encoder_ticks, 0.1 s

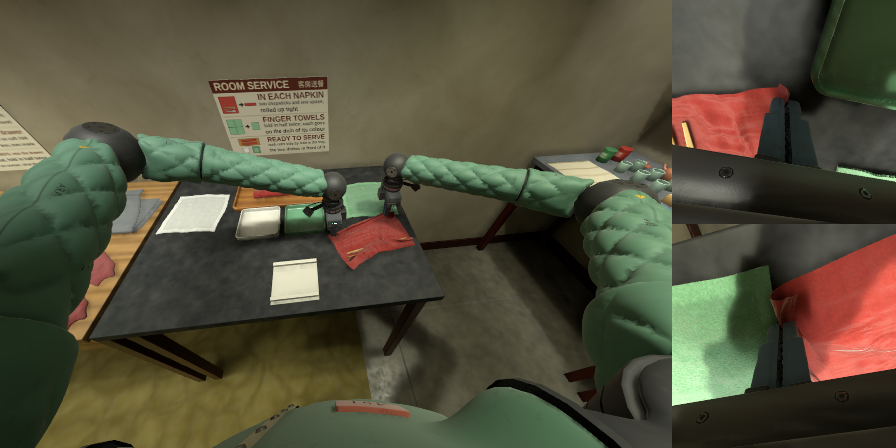R joints 72 52 -87 101 77 -81 -40, 772 -293 824, 0 0 -100, -100 1 0, 2. L joints 90 19 -112 102 85 -68 -7, 693 -70 820, 0 -1 -100, 100 -1 0, 2. Torso joints 683. Base. Head -7 46. Camera 145 -13 1442, 68 -8 -72, -12 -99 0
2871,2638,1058,3198,2920,1127,1597,2,3075,2270,774,3209,3012,1275,1970,2,683,0,0,2048,1969,2569

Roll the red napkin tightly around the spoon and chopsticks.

2871,2637,1057,3198,2920,1124,1598,18,3075,2270,774,3210,3013,1274,1971,18,683,0,0,2048,1968,2569
